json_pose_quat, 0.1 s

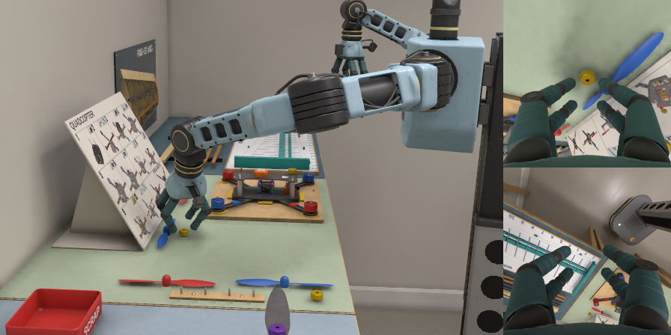R 326 -423 254, 0 0 -100, -70 71 0, 42, tips 19 -29 131, 19 29 131, -19 29 131, -19 -29 131. L 558 300 31, 23 -27 -93, 75 66 0, 30, tips 19 23 131, 19 -23 131, -19 -23 131, -19 23 131. Base. Camera 9 1534 509, 29 -92 -26, -95 -31 2
{"right": {"position": [0.326, -0.423, 0.254], "rotation": [0.001, -0.379, 0.925, -0.001], "gripper": 0.042, "thumb": [0.019, -0.029, 0.131], "index": [0.019, 0.029, 0.131], "middle": [-0.019, 0.029, 0.131], "ring": [-0.019, -0.029, 0.131]}, "left": {"position": [0.558, 0.300, 0.031], "rotation": [0.166, 0.406, 0.895, -0.077], "gripper": 0.030, "thumb": [0.019, 0.023, 0.131], "index": [0.019, -0.023, 0.131], "middle": [-0.019, -0.023, 0.131], "ring": [-0.019, 0.023, 0.131]}, "base": [0.000, 0.000, 0.000]}

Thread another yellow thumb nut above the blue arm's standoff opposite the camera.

{"right": {"position": [0.325, -0.423, 0.254], "rotation": [0.001, -0.379, 0.925, 0.000], "thumb": [0.019, -0.030, 0.131]}, "left": {"position": [0.557, 0.299, 0.022], "rotation": [0.167, 0.406, 0.895, -0.076], "middle": [-0.019, -0.022, 0.131]}}
